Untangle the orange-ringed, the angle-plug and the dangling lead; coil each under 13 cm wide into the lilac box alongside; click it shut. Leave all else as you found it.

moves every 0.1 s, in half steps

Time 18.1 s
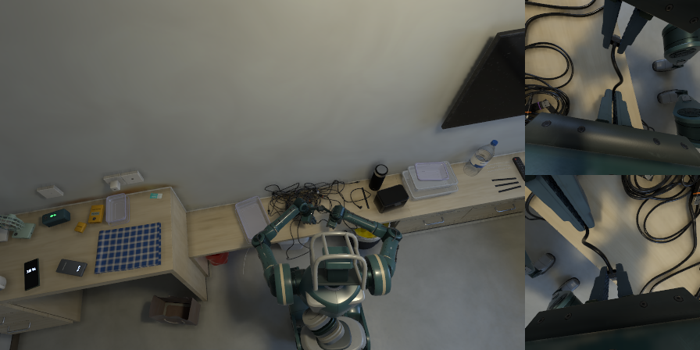C560 R563990445491599509539495592014e636949407 L542992448539591488472500404004e466947403

R505516479479512466500 L505554497502500507500
R502512482482510473500 L505544497
R501508486488506481500e471492518 L505530497501500504500
R500506492492504490500e487488513 L502518499501500502510
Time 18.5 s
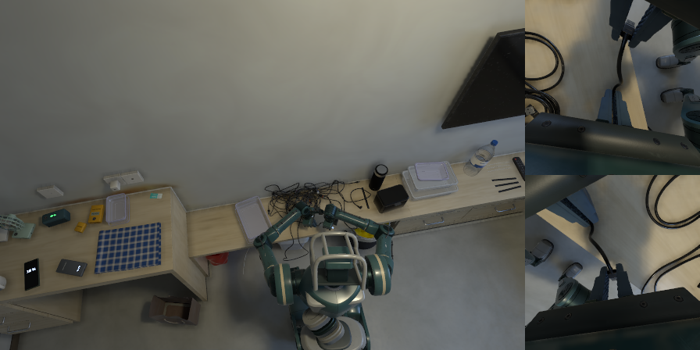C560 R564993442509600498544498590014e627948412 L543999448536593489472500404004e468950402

R501502496497502495500 L500508500501500502504
R502500499 L500504500500500500500
R522502493e526488496 L500500500
R548502487e554478490
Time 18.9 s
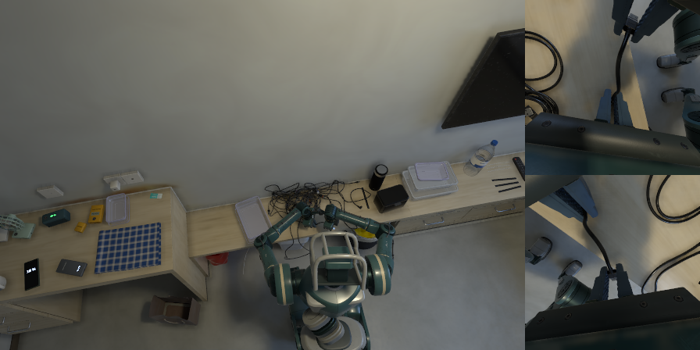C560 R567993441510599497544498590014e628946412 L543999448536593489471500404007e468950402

R579504478e580478474
R600504471
R600506471
R589504474
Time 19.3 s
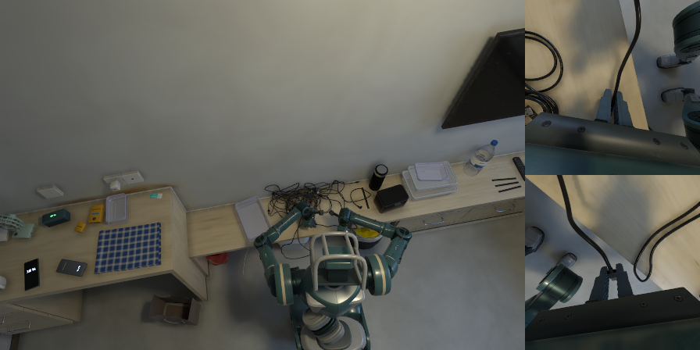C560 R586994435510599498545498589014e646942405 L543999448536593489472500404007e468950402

R564504483
R540502489
R517502496
hold
